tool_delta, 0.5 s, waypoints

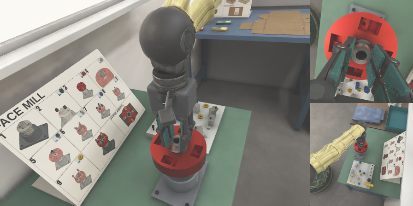R 3 342 311, 0 100 0, -89 0 46, 31. Base. Camera 522, -8 61 79, 99 14 0

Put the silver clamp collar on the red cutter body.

R500499509500500500469 B500500500
